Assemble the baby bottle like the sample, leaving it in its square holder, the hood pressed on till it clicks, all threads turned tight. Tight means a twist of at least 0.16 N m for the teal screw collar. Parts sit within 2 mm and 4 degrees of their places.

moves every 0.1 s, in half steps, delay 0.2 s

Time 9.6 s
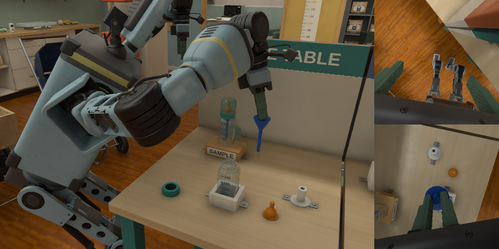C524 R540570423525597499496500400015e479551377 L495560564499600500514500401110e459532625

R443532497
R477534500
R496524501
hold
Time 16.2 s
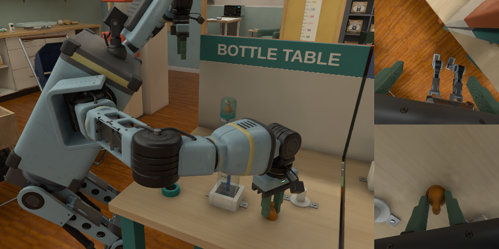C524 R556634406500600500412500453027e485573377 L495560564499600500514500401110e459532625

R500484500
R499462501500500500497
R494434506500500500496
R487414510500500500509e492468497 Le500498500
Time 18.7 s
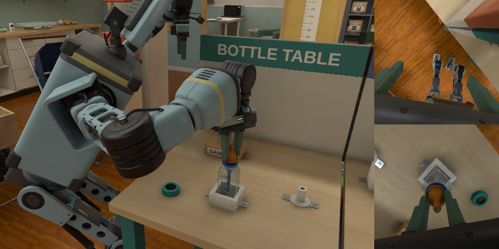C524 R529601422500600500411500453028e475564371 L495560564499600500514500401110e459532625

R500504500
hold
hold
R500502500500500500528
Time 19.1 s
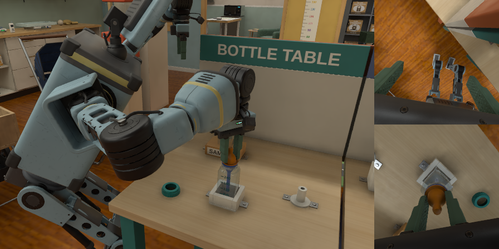C524 R529602422499600500411499454030e475564371 L495560564499600500514500401110e459532625

hold
hold
hold
hold
hold
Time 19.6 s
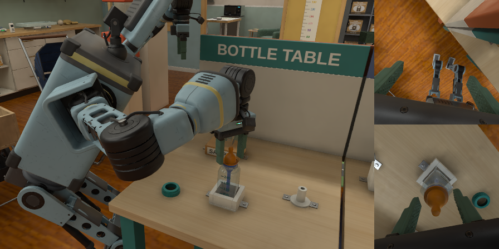C524 R529602422499600500411499454058e475564371 L495560564499600500514500401110e459532625

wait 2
R500484500
R501466499
R501444501
R497430503
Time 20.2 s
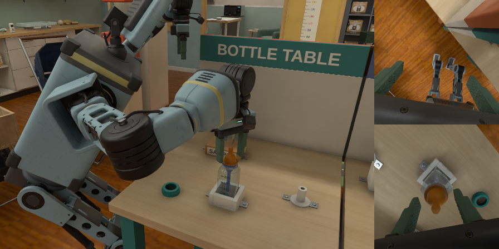C524 R529599422499600500411499454058e476563371 L495560564499600500514500401110e459532625

R473438515e501472507
R447458529
R425488532
R414514526
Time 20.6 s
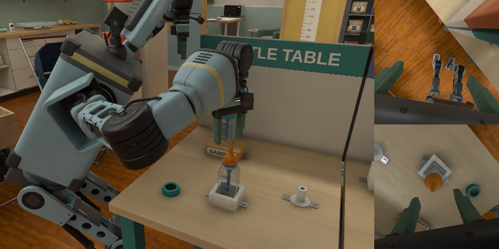C524 R524586426500600500412500453058e476558373 L495560564499600500514500401110e459532625

R409530519501500501500
R414534515
R432528511
R456520507
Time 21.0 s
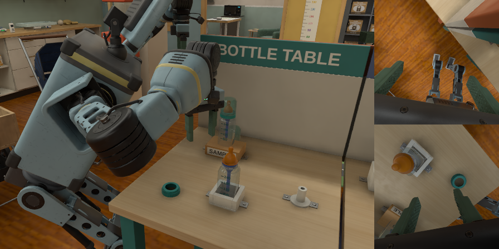C524 R503591431500600500411500453058e469562368 L495560564499600500514500401110e459532625

R479510504
R493504501
hold
hold
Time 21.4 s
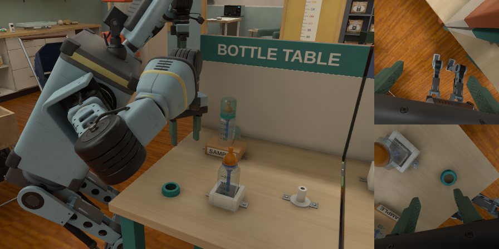C524 R499593432500600500411500453058e466563367 L495560564499600500514500401110e459532625

B499500499
B491498490
B476494475
B461490460
B453489451
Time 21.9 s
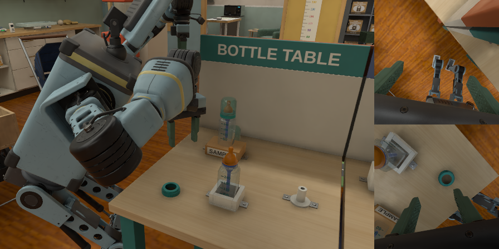C524 R494594428499600500410499456058e458563363 L495560560498600500510500401110e459532622

B453489451
B460490458
B474493472
B490498488
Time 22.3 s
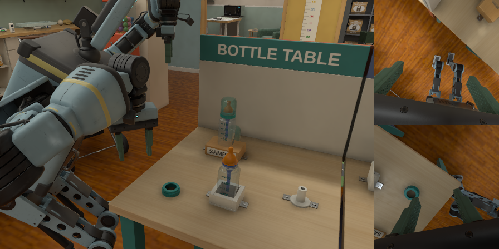C524 R461593408500600500405500470058e418563350 L480559539499600500496500400110e456532606

hold
hold
hold
hold
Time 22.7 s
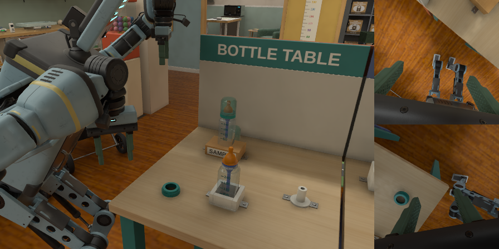C524 R458593407500600500404500472058e413563349 L480560537499600500494500400110e456532604

hold
hold
R503502503500500500522
R511510509
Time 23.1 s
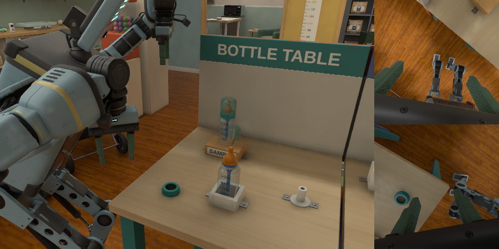C524 R458593407500600500404500472058e413563349 L480560537499600500494500400110e456532604

R524520521
R545534540
R562548551
R567554557500502500500
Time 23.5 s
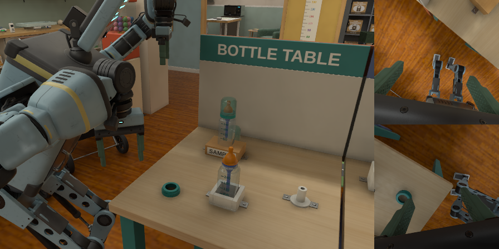C524 R463598411500600500404500472080e420562351 L479560537499600500494500400110e456532604

R569556561
R566560561e580498545
R563564559
R559570551
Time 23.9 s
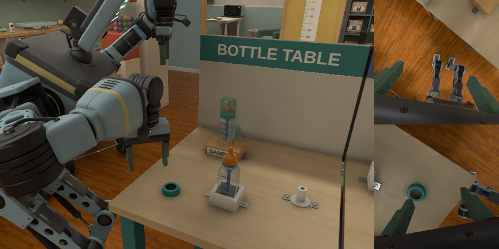C524 R480612426499600500404499472080e438562359 L480560537499600500494500400110e456532604

R548574543
R528564526
R511546509
R503526500
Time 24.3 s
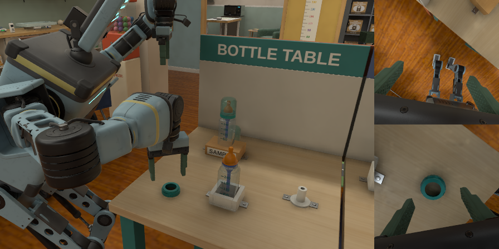C524 R489626433500600500404500472080e449567367 L480560537499600500494500400110e456532604

hold
hold
hold
hold
R501514499
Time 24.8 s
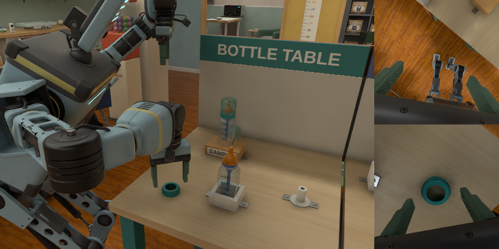C524 R489629433500600500404500472080e450568367 L480560537499600500494500400110e456533604

R504528496
R503532494e501508501
R500528497
R500516500
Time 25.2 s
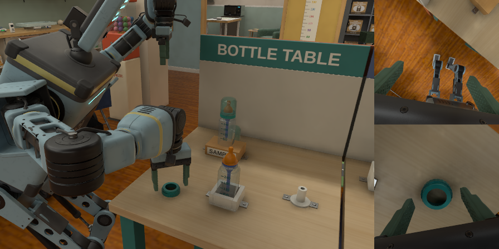C524 R489633432500600500404500472080e450570367 L480560537499600500494500400110e456532604

hold
hold
R500500500500500500471
hold
hold
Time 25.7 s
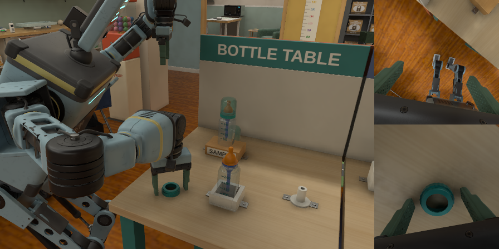C524 R489635432500600500404500472080e450571367 L480560537499600500494500400110e456532604

hold
hold
hold
R500500500500500500496
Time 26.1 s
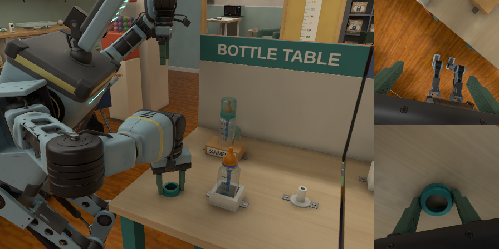C524 R489635432500600500404500472055e450571367 L480560537499600500494500400110e456532604

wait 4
R500482500
R501462501
R507436499499488499500
R514416497497474500500
R523408497499468501500e503458509
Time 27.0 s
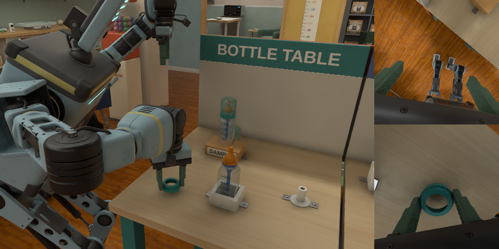C524 R490625432501600500406500466055e449568367 L480560537499600500494500400110e456532604

R531410497500466500500e507456516
R538410496500464500500
R540410495500464500500
R542408495499464499500
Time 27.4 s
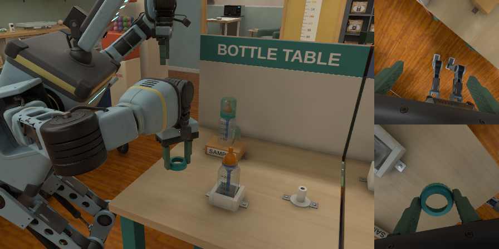C524 R496607431500600500416500446055e451559370 L480560537499600500494500400110e456532604

R545410492499464499500
R555418491499464499500
R564430488499464499500e521468538
R575450482499464499500e525474543
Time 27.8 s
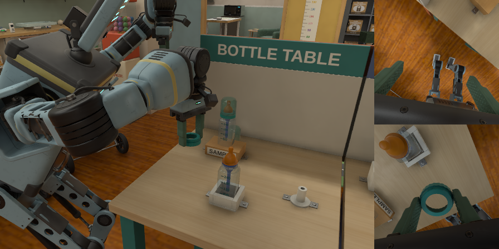C524 R508586429500600500437500423055e455552376 L480560537499600500494500400110e456532604

R582472478499466499500
R582504478499466499500
R575530479497466497500
R550542488497476497500
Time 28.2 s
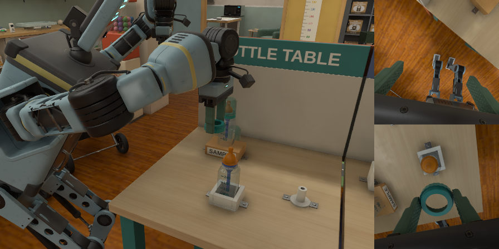C524 R523582425499600500456500410055e461549386 L480560537499600500494500400110e456532604

R520540495499488499500
R504524499
hold
hold
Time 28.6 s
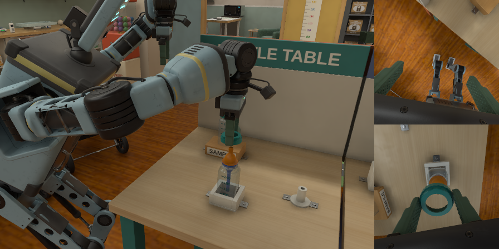C524 R529589423500600499467499406055e464553388 L480560537499600500494500400110e456532604

R500516497
R499532496501500499500
R499552496
R500560497
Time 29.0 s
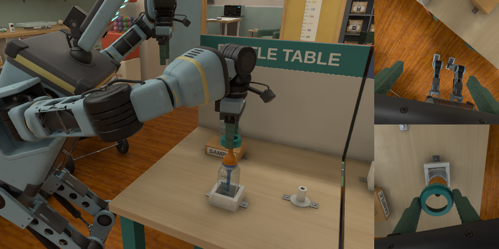C524 R529594423501600500467500406055e464555387 L480560537499600500494500400110e456532604

R500550500
R500534500
R499524499
R500518500
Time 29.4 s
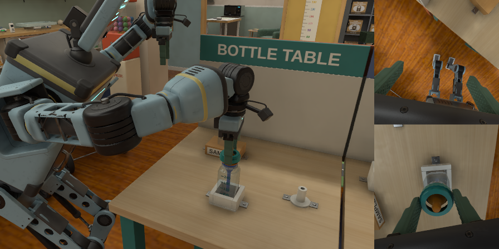C524 R529603423500600500467500406055e464560384 L480560537499600500494500400110e456532604

hold
hold
hold
R499504501501542501500e497492500
R497502500503584503500
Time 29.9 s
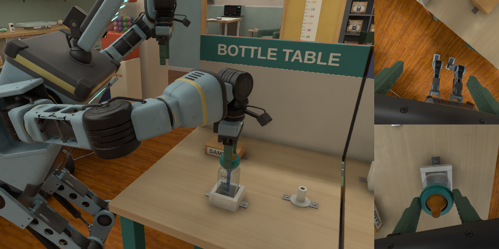C524 R529605423501600500467500406055e464561384 L480560537499600500494500400110e456532604

R500500500501600501500
R500498500501602501500
R500498500503602500500
R500500500501602499500
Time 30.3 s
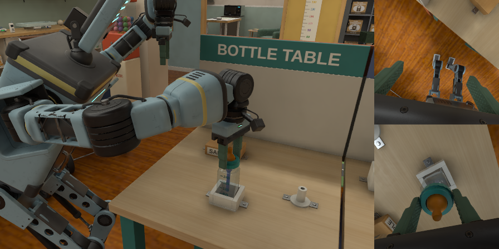C524 R529605423500600500414500449055e463560384 L480560537499600500494500400110e456533604

R500500500501604501500
R500500500503602500500e500492500
R500500500501602499500
R500498500501604499500
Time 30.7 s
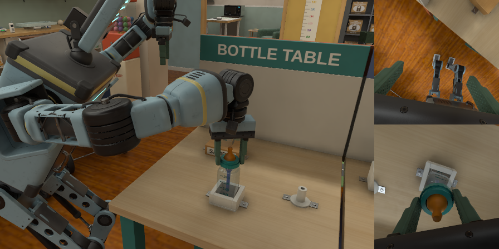C524 R529605423500600500403500523055e463559384 L480560537499600500494500400110e456532604

R501500501503602500500
R501500501503602500500e499490501
R500500500501604499500
R500500500501602499500
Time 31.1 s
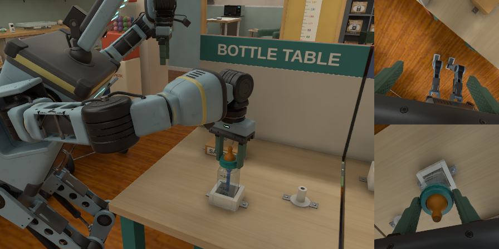C524 R529605423500600500438500579055e463557384 L480560537499600500494500400110e456532604

R500500500503602500500
R500500500503602500500
R500500500503602500500
R500500500503602500500e499488501
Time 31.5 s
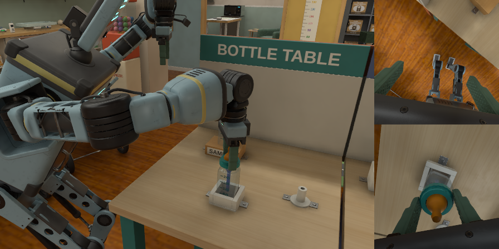C524 R529605423500600500511500599055e463557384 L480560537499600500494500400110e456532604

R500500500503604500500
R501500501501602499500
R501500501501602499500
R501500499503602500500
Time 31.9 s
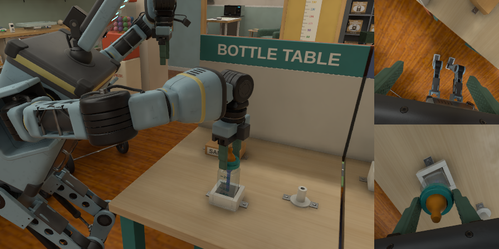C524 R529606423500600500578500563055e462555384 L480560537499600500494500400110e456532604

R501500499503602500500
R500500500501602499500
R500500500501604499500e497482503
R501500499500598500512
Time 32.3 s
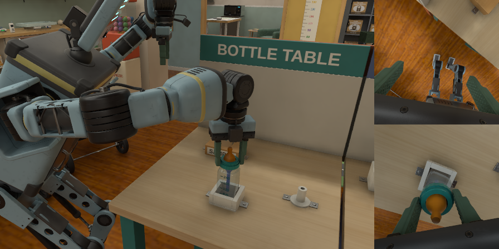C524 R529606423500600500600501492055e462554384 L480560537499600500494500400110e456532604

R501500499500560500500
hold
R500500500500504500500
R500500500500494500500
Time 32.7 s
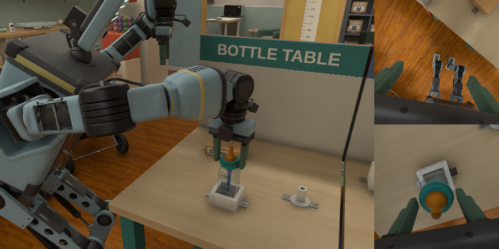C524 R529606423500600500580500440067e462551385 L480560537499600500494500400110e456532604

R501500501499454499500
R500500500499412499500
R500500500497394500500
R499500501499392501500
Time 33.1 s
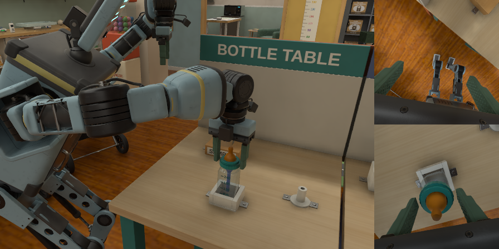C524 R529606423500600500595500470067e462553385 L480560537499600500494500400110e456532604

R500500500500392500500
R500500500499392499500
R500500500499392499500e499500499
R500500500497392500500
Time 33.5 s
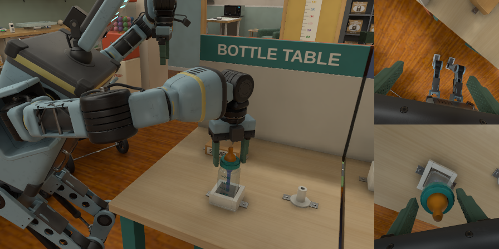C524 R529605423500600500587500549067e462555384 L480560537499600500494500400110e456532604

R500498500497392500500
R500500500499392499500
R500500500500392500500
R500500500497392500500
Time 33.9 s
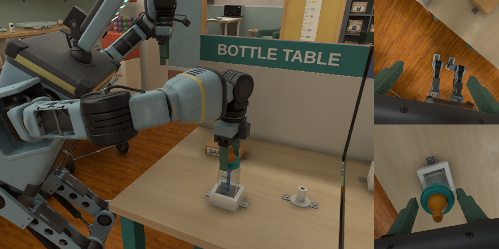C524 R529605423500600500534500594067e463556384 L480560537499600500494500400110e456532604

R500500500499392499500
R500500500499392499500e501504499
R500500500499392499500
R500500503497392500500
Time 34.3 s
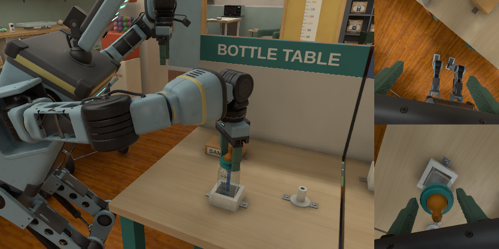C524 R529605423500600500446500584067e463558384 L480560537499600500494500400110e456532604

R500502500497392500500
R500500500499392501500e501502501
R500500500499392501500
R500500500499390499500
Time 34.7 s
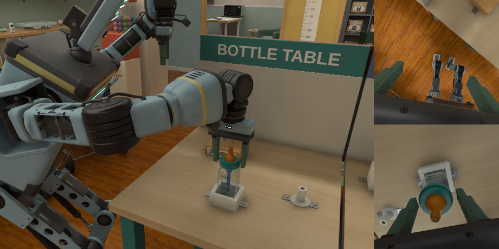C524 R529605423500600500404500529067e463559384 L480560537499600500494500400110e456532604

R500500500499390499500
R500498500497392500500
R500500500497392500500e503500503
R500500500499392501500
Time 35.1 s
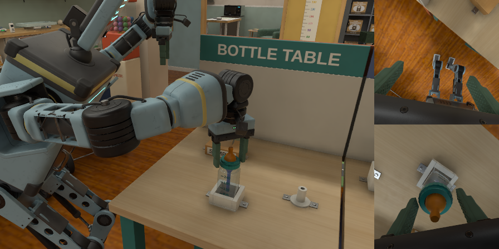C524 R529605423500600500420500440067e463561384 L480560537499600500494500400110e456532605

R500500500500392500500
R500500500499392499500
R500500500497392500500e501502501
R500500500497400500500
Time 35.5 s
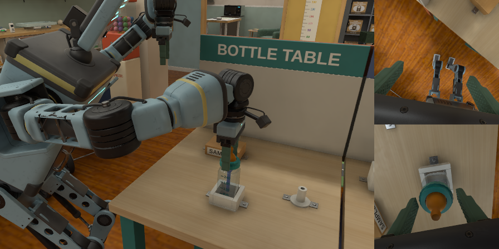C524 R529605423500600500478500402067e464562384 L480560537499600500494500400110e456532604

R501500501500438500500
R500500500500478500500
hold
R500500500500500500484
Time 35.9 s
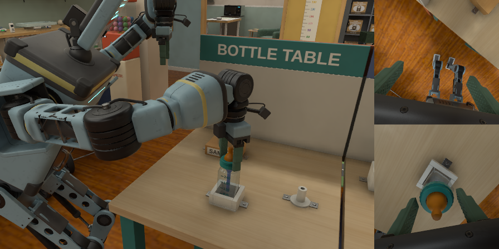C524 R529605423500600500536500407067e464562384 L480560537499600500494500400110e456532605

hold
hold
hold
hold
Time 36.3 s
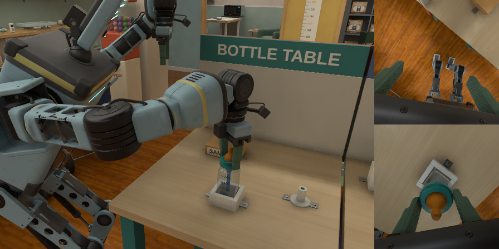C524 R529605423500600500536500407055e464562384 L480560537499600500494500400110e456532605

hold
R500500500500546500500
R500500500500592500500e497492500
R500500500500606500500
R500500500503608500500
R500500500503608500500
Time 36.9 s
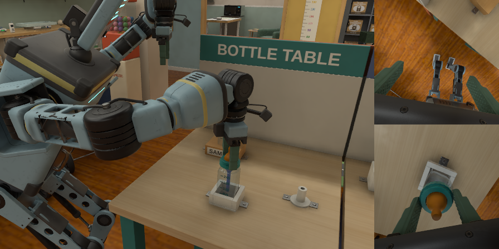C524 R529605423500600500493500400055e464561384 L480560537499600500494500400110e456532604

R500500500503608500500
R500502500503610500500e496490499
R500502500503608500500
R500502500503608500500
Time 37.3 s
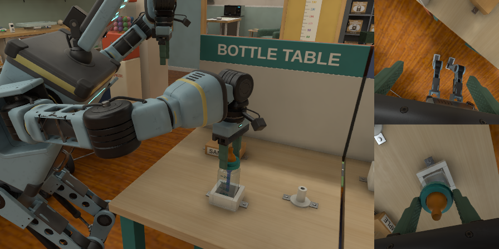C524 R529605423500600500422500437055e463560384 L480560537499600500494500400110e456533604

R500502500503608500500
R501502499503608500500
R501502499501610501500
R500502500500610500500
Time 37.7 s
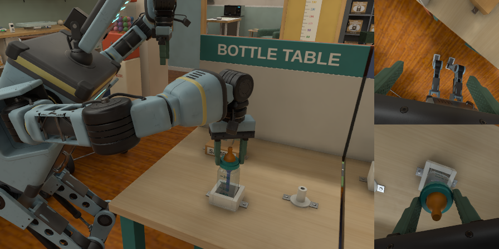C524 R529605423500600500401500513055e463559384 L480560537499600500494500400110e456533604

R499502499500608500500
R499502499503608500500e499490499
R499502499503608500500
R500502500501608501500
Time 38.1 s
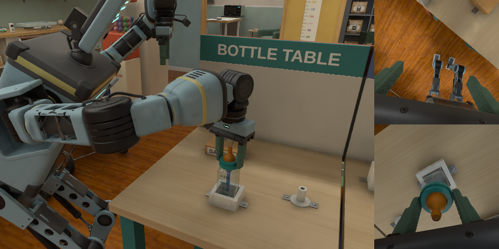C524 R529605423500600500442500581055e463558384 L480560537499600500494500400110e456533604

R500502500501608501500
R500502500501608501500
R500502500501608501500e496488501
R500502500501610501500
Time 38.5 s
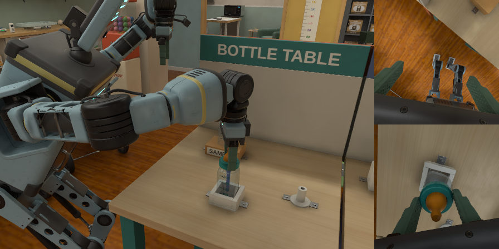C524 R529606423500600500519500598055e463557384 L480560537499600500494500400110e456532604

R500502500503610500500
R500502500501608499500
R500502500503608500500
R500502500503608500500
